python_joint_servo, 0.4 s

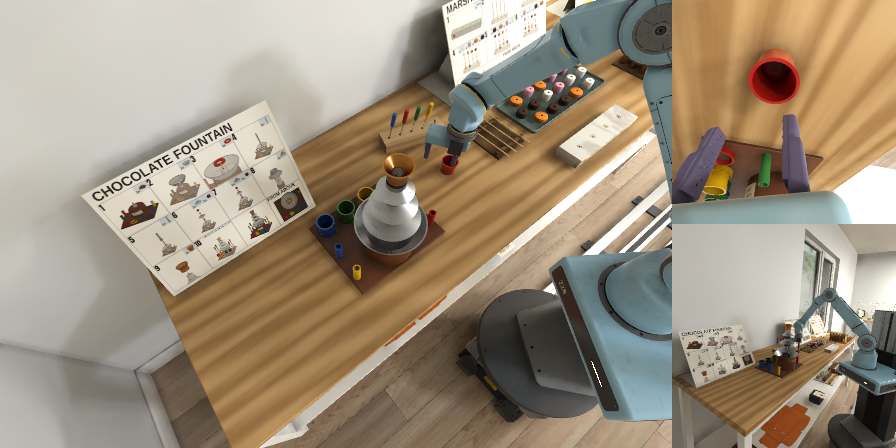R joints 54 39 5 106 -12 42 -124, 379 -384 855, 2 3 -100, -90 44 0, 59. Torso joints 489. Camera 659 190 1555, 4 -50 -87, -100 4 -7
arm.servo_j([0.949, 0.686, 0.080, 1.849, -0.215, 0.726, -2.171])
arm.gripper.move(0.059)
torso.move(0.489)

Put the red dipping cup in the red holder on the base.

arm.servo_j([0.981, 0.683, 0.046, 1.905, -0.222, 0.640, -2.154])
